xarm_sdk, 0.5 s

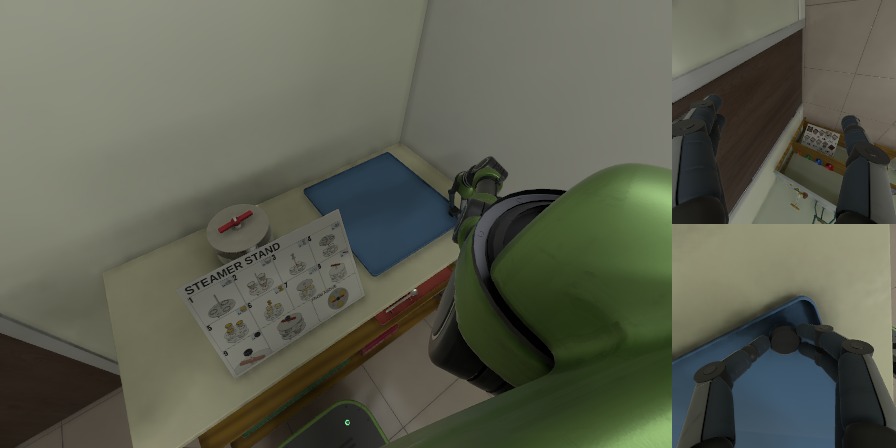R 449 -800 35, -5 2 -100, -94 35 5, 29, tips 0 -24 145, 12 22 146, -12 23 146. L 530 582 139, 49 31 -81, -87 19 -46, 126, tips 0 75 145, 12 -74 147, -12 -74 147. Base. Head -33 51. Camera 97 -43 838, 52 -34 -78, -54 -84 0
right.set_servo_cartesian([449.2, -800.3, 34.6, 176.9, 0.0, -110.2])
right.set_gripper_position(196)
right.move_thumb(0.0, -23.7, 144.8)
right.move_index(11.5, 22.0, 146.3)
right.move_middle(-11.5, 23.0, 146.0)
left.set_servo_cartesian([530.5, 581.6, 139.3, -150.7, 21.1, -90.9])
left.set_gripper_position(850)
left.move_thumb(0.0, 75.2, 145.4)
left.move_index(11.5, -74.1, 146.5)
left.move_middle(-11.5, -74.1, 146.5)
base.move(0.0, 0.0, 0.0)
head.move(-33.0, 51.4)

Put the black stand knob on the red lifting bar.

right.set_servo_cartesian([452.3, -797.4, 34.2, 176.9, 0.0, -110.2])
right.set_gripper_position(95)
right.move_thumb(0.0, -17.3, 143.4)
right.move_index(11.5, 16.3, 144.5)
right.move_middle(-11.5, 16.9, 145.0)
left.set_servo_cartesian([530.4, 581.7, 139.5, -150.6, 21.1, -90.9])
base.move(0.0, -0.1, 0.0)
head.move(-33.2, 51.4)
